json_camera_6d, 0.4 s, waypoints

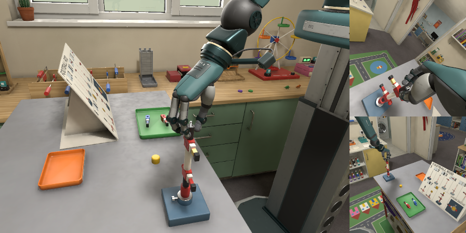R 34 24 486, -4 88 47, -83 23 -50, 17, tips 15 31 124, 24 62 126, 6 63 125. Base. Camera 1282, 4 -88 -47
{"arm": {"position": [0.034, 0.024, 0.486], "rotation": [0.552, 0.412, -0.725, -0.833, 0.233, -0.502], "gripper": 0.017, "thumb": [0.015, 0.031, 0.124], "index": [0.024, 0.062, 0.126], "middle": [0.006, 0.063, 0.125]}, "base": [0.000, 0.000, 0.000]}

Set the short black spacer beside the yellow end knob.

{"arm": {"position": [0.034, 0.024, 0.486], "rotation": [0.550, 0.416, -0.724, -0.834, 0.232, -0.500], "gripper": 0.000, "thumb": [0.015, 0.038, 0.125], "index": [0.024, 0.053, 0.126], "middle": [0.006, 0.055, 0.125]}, "base": [0.000, 0.000, 0.000]}
